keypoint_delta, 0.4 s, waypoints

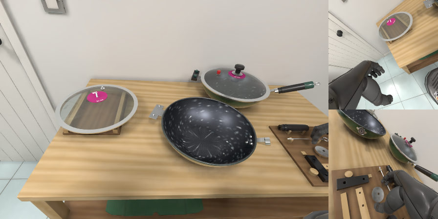R 588 412 345, 0 100 0, -67 0 74, 59, tips 15 10 125, 24 84 125, 6 84 125, -10 40 66, -21 39 60. L -389 259 108, 5 97 -26, 16 -26 -95, 67, tips 15 -6 124, 21 -88 126, 4 -87 125, -12 -88 122, -27 -87 110. Base. Head -30 33. Camera 461, 4 64 77, 100 -6 0

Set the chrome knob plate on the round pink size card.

R499524500497499504503499497t500500500i500500500m500500500r500500500l501500500 L500500500500501504501499495t500499500i500499500m500500500l499497498
